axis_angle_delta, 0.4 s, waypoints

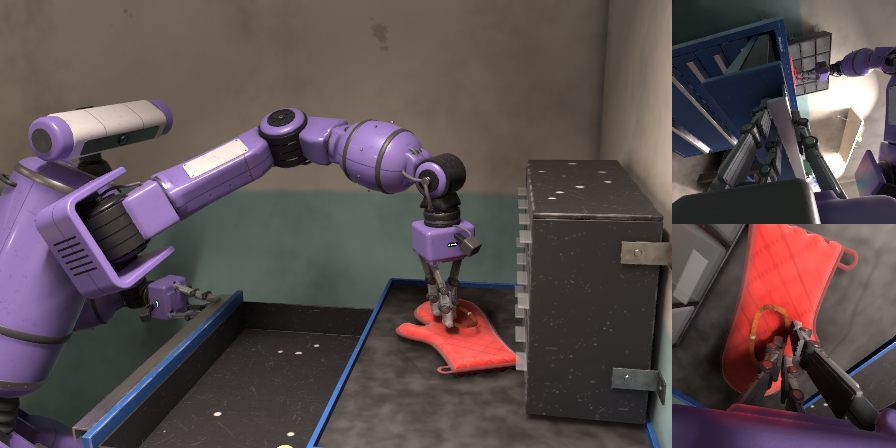R 592 -528 186, 4 -1 -100, -96 27 -5, 5. L 340 9 79, 49 -87 1, -1 1 100, 23. Camera -146 -1411 666, 49 83 -26, 86 -51 -4

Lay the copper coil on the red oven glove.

right position: 0.1 -0.2 -0.5; rotation: -0.61 -0.64 -0.47 0.6; gripper: 0.0
left position: 0.0 0.0 0.0; rotation: 0.52 0.85 0.02 0.2; gripper: 0.0
